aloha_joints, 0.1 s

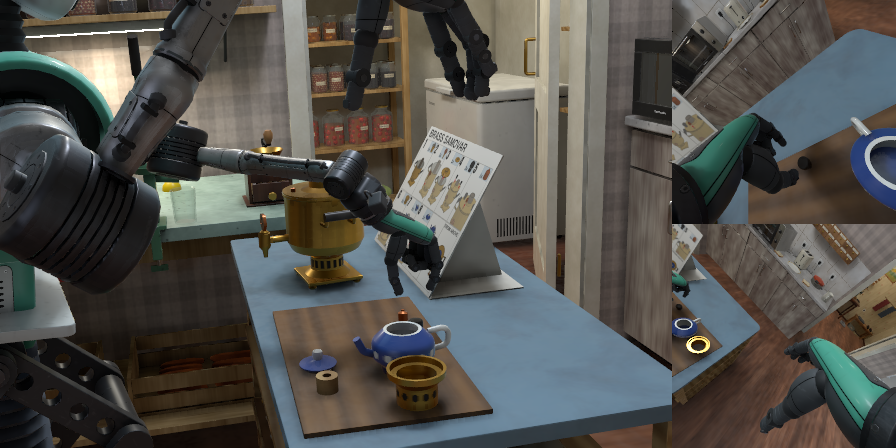R joints 0 82 57 106 89 -104 10, 366 -470 467, 1 0 -100, 100 1 1, 96, tips 15 -12 123, 21 106 124, 4 106 125, -13 107 122, -28 104 102. L joints 73 14 -80 72 38 -64 55, 614 -24 96, 0 0 -100, -99 16 0, 24, tips 15 -19 125, 15 -74 125, 6 -44 74, -10 -40 66, -21 -39 60. Torso joints 264. Base. Camera -4 -1128 546, 39 88 -26, 91 -41 -5
[1.280, 0.248, -1.390, 1.262, 0.665, -1.118, 0.962, 0.25, 0.015, -0.019, 0.125, 0.015, -0.074, 0.125, 0.006, -0.044, 0.074, -0.010, -0.040, 0.066, -0.021, -0.039, 0.060, -0.005, 1.436, 0.991, 1.858, 1.546, -1.813, 0.174, 1.00, 0.015, -0.012, 0.123, 0.021, 0.106, 0.124, 0.004, 0.106, 0.125, -0.013, 0.107, 0.122, -0.028, 0.104, 0.102, 0.264, 0.000, 0.000, 0.000]

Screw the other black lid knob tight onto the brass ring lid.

[1.271, 0.247, -1.393, 1.254, 0.657, -1.106, 0.963, 0.26, 0.014, -0.019, 0.124, 0.015, -0.074, 0.125, 0.006, -0.044, 0.073, -0.010, -0.040, 0.066, -0.021, -0.039, 0.059, -0.005, 1.436, 0.991, 1.858, 1.546, -1.813, 0.175, 1.00, 0.015, -0.012, 0.123, 0.021, 0.106, 0.124, 0.004, 0.106, 0.125, -0.013, 0.107, 0.122, -0.028, 0.104, 0.102, 0.264, 0.000, 0.000, 0.001]
